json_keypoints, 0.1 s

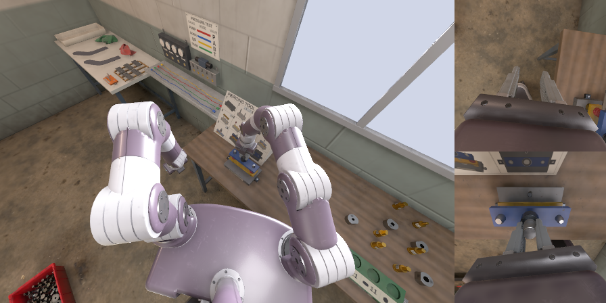R 479 22 156, 0 0 -100, -33 -95 0, 24. L 321 344 193, 23 35 -91, 83 -55 0, 44. Base. Camera 12 17 904, 53 11 -84, 21 -98 0
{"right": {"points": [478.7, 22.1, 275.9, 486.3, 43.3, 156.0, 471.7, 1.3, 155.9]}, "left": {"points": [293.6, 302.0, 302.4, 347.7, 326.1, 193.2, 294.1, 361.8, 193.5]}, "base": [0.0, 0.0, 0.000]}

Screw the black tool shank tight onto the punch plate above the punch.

{"right": {"points": [477.7, 23.4, 276.0, 486.3, 30.3, 156.0, 471.7, 16.1, 155.9]}, "left": {"points": [293.5, 302.1, 302.4, 347.7, 326.2, 193.3, 294.1, 361.9, 193.5]}, "base": [0.0, -0.1, 0.000]}
